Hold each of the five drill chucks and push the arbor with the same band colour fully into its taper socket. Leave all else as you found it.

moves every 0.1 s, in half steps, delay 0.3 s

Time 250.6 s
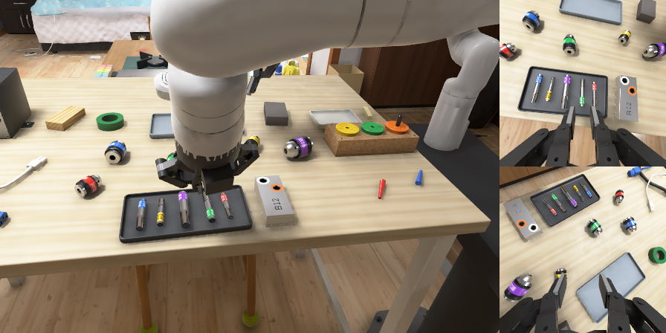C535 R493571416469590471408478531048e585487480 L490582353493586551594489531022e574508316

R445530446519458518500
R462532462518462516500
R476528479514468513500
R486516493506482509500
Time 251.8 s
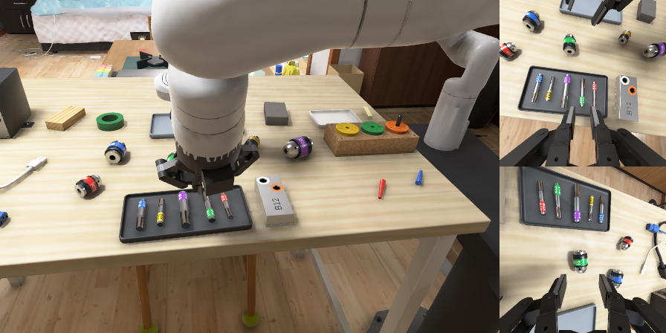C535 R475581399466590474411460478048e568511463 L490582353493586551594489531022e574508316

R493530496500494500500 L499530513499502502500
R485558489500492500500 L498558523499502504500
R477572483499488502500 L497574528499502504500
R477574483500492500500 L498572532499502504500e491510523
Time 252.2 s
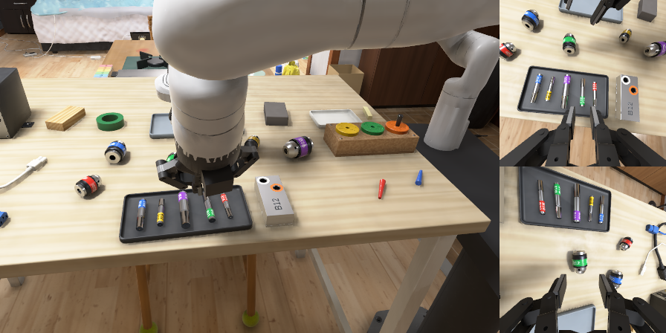C535 R474584399466590473411460476048e567512463 L490585354493586550595490530022e574508317

R480558486500498500500 L498560523
R489528488 L497532511
R493512498 L499514504
hold
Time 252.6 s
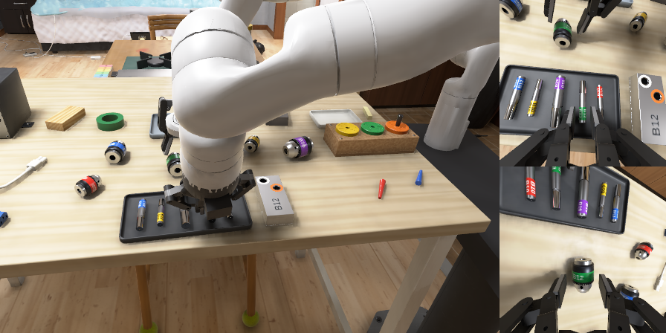C535 R470598396468590471413460472048e563522461 L489599360492586550595493529022e572510320

hold
hold
R500498500500500500460
R500498500500500500460
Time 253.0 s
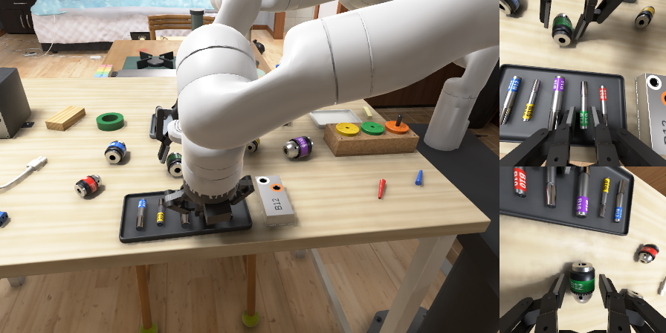C535 R469601395467590471413459472048e562525460 L489601360490586550595494529022e572510321

R500498500500500500460
R500500500
hold
R500500500500500500460
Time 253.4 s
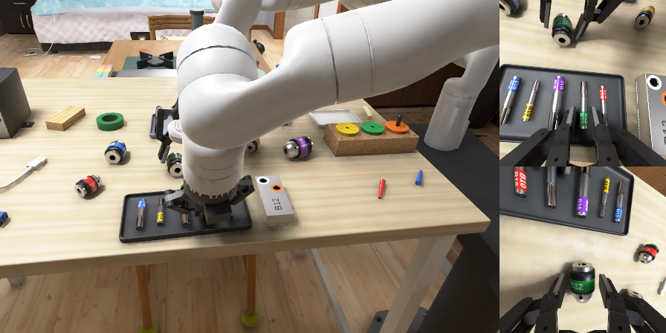C535 R469601395467590471413459472048e562525460 L489601360490586550595494529022e572510321

R500500500500500500464
hold
hold
hold
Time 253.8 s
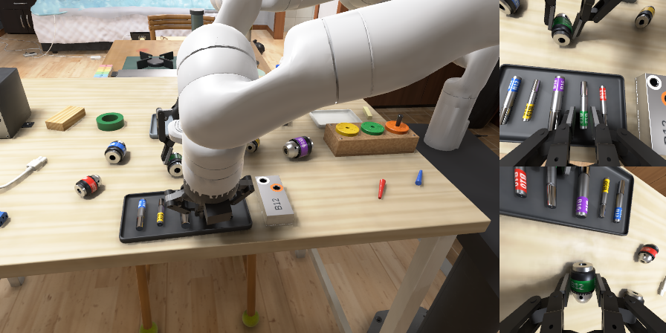C535 R469600395467590471413459472035e562525460 L489601360490586550595494529022e572510321

hold
hold
L503504503500500498478
L503500503
L500500502
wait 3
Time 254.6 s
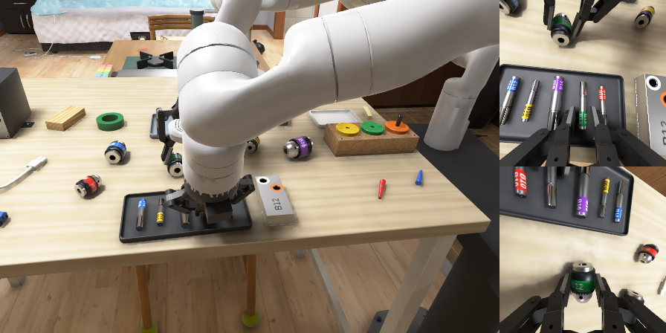C535 R469600395467590471413459472035e562525460 L489601361491587549595493529022e572510321

hold
hold
R502488501 L503486495
R505472503498498500500 L504468493501498498500
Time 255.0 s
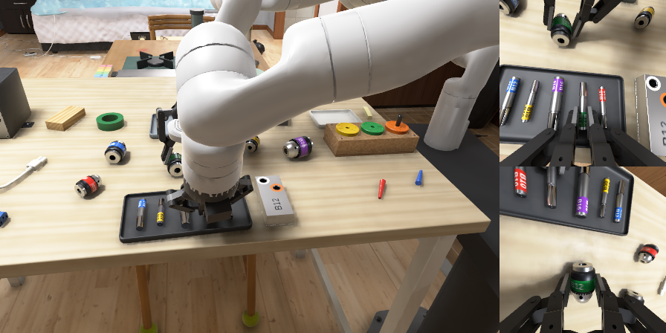C535 R469600395467590471413459472035e562525460 L489601361491586549595493529011e572510321

R513440501495490505500 L512440491508490492500
R520418497494480508500e514444546 L523424492516478482500
R528422487489468513500 L528430497522468472500
R530446480488460517500 L531444507528464464500
R531462476486458520500e499476579 L530458513529464458500
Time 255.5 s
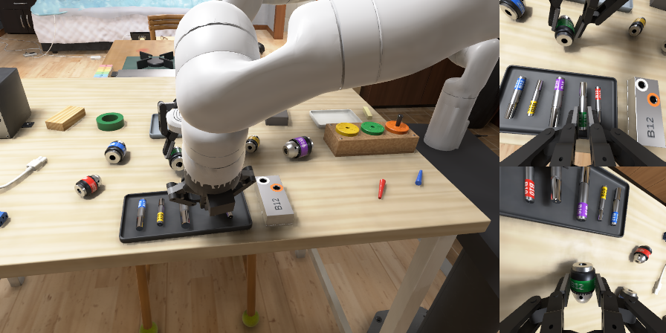C535 R471595395467589469415458469035e563520462 L491594360492585551594489532011e574508320

R535462467484460520500 L525464517528464456500e494510485
R536468464484464520500 L519470526528466456500
R535484467489474515500 L509482527520476466500
R525494477496488507500 L498490523512486481500
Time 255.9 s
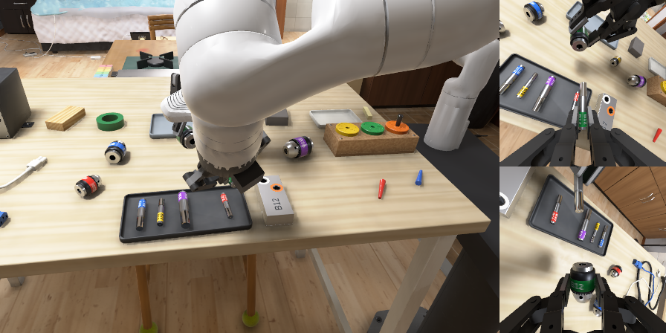C535 R477582391467582453432445451035e565511477 L497581360497576565576459551011e576505314

R516496488 L492496518506494490500
R507498494 L494500510
hold
hold
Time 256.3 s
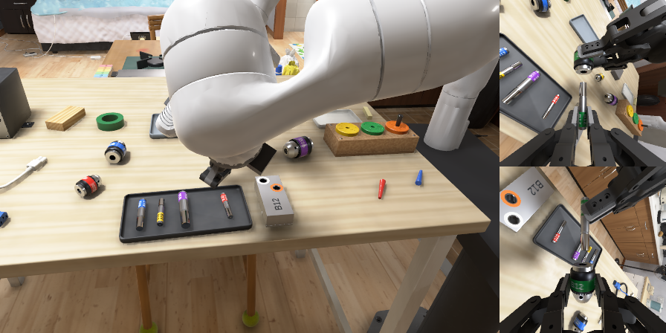C535 R484577384469574441449434445035e566508486 L499576365501566575552435556011e575508312

hold
hold
hold
hold
hold
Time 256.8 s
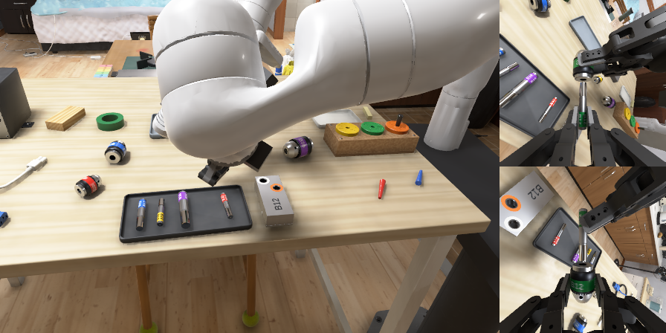C535 R485577383469574440449434444035e566508485 L498576367502565576550434555011e574509313

L498498500
L497498503498502499500
L497500503
L497502505
L497500503
L495500505
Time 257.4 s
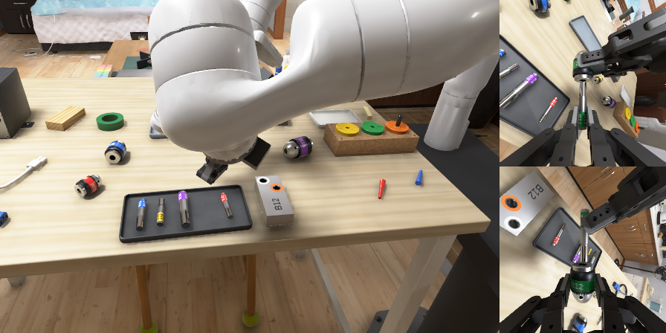C535 R485577383469574440449434444035e566508485 L498576367503566575550434556011e573510313

L495500505
L495500505
hold
hold
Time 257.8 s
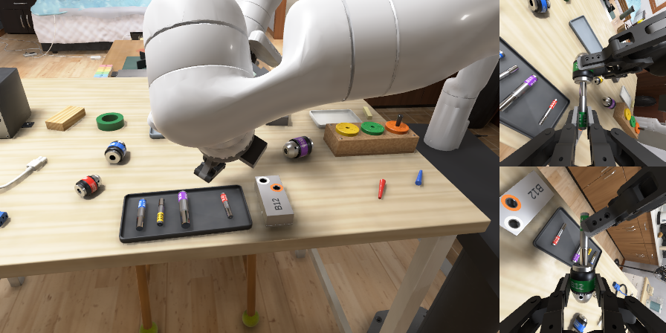C535 R485577383469574441449434444035e566508485 L497576368503566575550434556011e572511314

hold
L497500503
R502500500 L494500508
R505500495498498500500 L492498510
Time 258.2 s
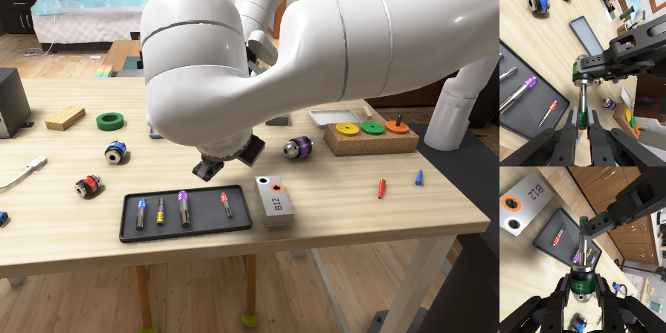C535 R485577383469574440449434444035e566508485 L496576368503566575550434556011e572512314

R510498489 L492496510502500501500
R517498479500496498500 L493494512
R527502469499494496500 L493494514503500503500
R529502468 L493494514
